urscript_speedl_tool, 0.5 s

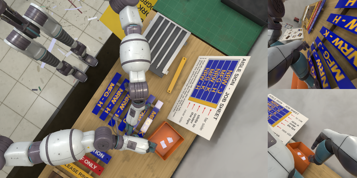R 79 909 -205, 53 83 -17, 79 -55 -26, 15, tips 21 33 153, 23 82 155, 9 55 93. L 38 998 -99, 43 86 -29, 52 3 85, 119, tips 22 38 137, 30 -153 137, 6 -154 138. Base. Camera 1041, 0 100 8, 100 0 0

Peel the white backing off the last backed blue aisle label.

speedl(in_tool([-0.070, -0.193, -0.089, -0.19, 0.10, -0.13]), a=5) # right
rq_move(228) # right
set_thumb([-0.001, -0.001, 0.002]) # right
set_index([-0.001, 0.001, 0.002]) # right
set_middle([0.000, 0.001, 0.002]) # right
speedl(in_tool([0.000, 0.000, 0.000, 0.00, 0.00, 0.00]), a=5) # left
rq_move(0) # left
set_thumb([0.000, 0.000, 0.000]) # left
set_index([0.000, 0.000, 0.000]) # left
set_middle([0.000, 0.000, 0.000]) # left
set_base([0.000, 0.000, 0.000])
